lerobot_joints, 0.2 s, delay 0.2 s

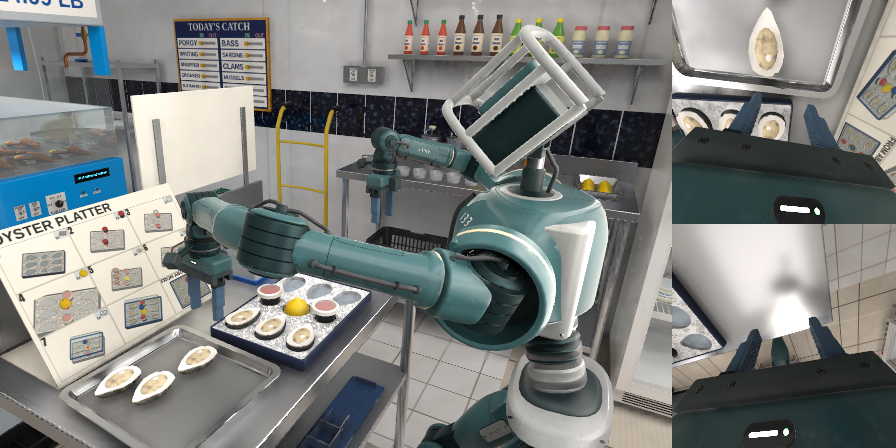R joints 97 61 -79 108 -81 106 -126, 419 -289 153, -2 0 -100, -11 -99 0, 67. L joints 109 33 -116 70 -72 83 -68, 570 251 90, 0 4 -100, 99 -17 0, 60. Torso joints 359. Base. Camera -37 861 576, 43 -83 -34, -88 -47 2
{"right_j1.pos": 97.1, "right_j2.pos": 61.1, "right_j3.pos": -78.9, "right_j4.pos": 107.7, "right_j5.pos": -80.5, "right_j6.pos": 106.0, "right_j7.pos": -125.5, "right_grip.pos": 61, "left_j1.pos": 109.2, "left_j2.pos": 33.3, "left_j3.pos": -115.9, "left_j4.pos": 70.5, "left_j5.pos": -71.9, "left_j6.pos": 82.7, "left_j7.pos": -67.5, "left_grip.pos": 55, "t1.pos": 359.2, "forward.pos": 0.0, "left.pos": 0.0, "turn_left.pos": 0.0}

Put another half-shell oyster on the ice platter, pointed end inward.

{"right_j1.pos": 97.3, "right_j2.pos": 61.0, "right_j3.pos": -78.9, "right_j4.pos": 107.6, "right_j5.pos": -80.5, "right_j6.pos": 106.1, "right_j7.pos": -125.5, "right_grip.pos": 61, "left_j1.pos": 106.8, "left_j2.pos": 34.6, "left_j3.pos": -119.6, "left_j4.pos": 51.0, "left_j5.pos": -72.6, "left_j6.pos": 85.1, "left_j7.pos": -81.2, "left_grip.pos": 55, "t1.pos": 358.1, "forward.pos": -0.2, "left.pos": 0.0, "turn_left.pos": 0.0}
